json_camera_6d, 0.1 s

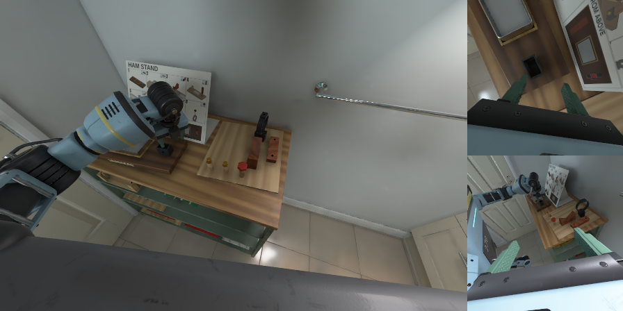R 341 16 193, -78 -6 63, 52 -61 59, 110. L -237 -61 600, -26 43 87, 78 -44 45, 68. Base. Camera 529, 0 -64 -77
{"right": {"position": [0.341, 0.016, 0.193], "rotation": [-0.352, -0.789, -0.505, 0.525, -0.612, 0.591], "gripper": 0.110}, "left": {"position": [-0.237, -0.061, 0.600], "rotation": [-0.573, -0.790, 0.217, 0.777, -0.439, 0.451], "gripper": 0.068}, "base": [0.000, 0.000, 0.000]}

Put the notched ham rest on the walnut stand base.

{"right": {"position": [0.341, 0.016, 0.193], "rotation": [-0.351, -0.788, -0.505, 0.525, -0.612, 0.591], "gripper": 0.110}, "left": {"position": [-0.186, -0.054, 0.594], "rotation": [-0.463, -0.838, 0.288, 0.862, -0.350, 0.367], "gripper": 0.068}, "base": [0.000, 0.000, 0.000]}
